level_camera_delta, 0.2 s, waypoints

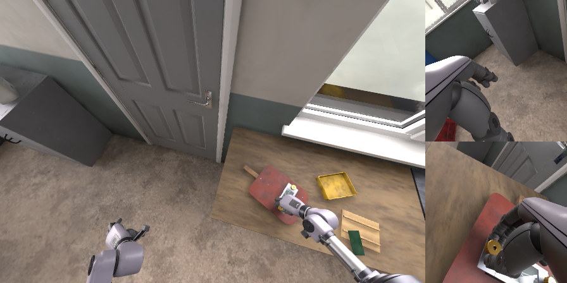R 350 895 75, 1 100 1, -72 0 69, 17, tips 15 29 124, 22 62 125, 5 61 125, -12 42 56, -28 40 51. L -348 774 -18, -5 99 12, 92 9 -39, 96, tips 15 12 123, 26 -105 124, 5 -106 125, -16 -106 122, -40 -102 103. Base. Head -15 63. Camera 953, 0 89 45, 100 0 0

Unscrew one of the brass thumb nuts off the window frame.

R500502500499449501485t501520494i499488496m500492496r500499501l500500500 L500500500 B500500500
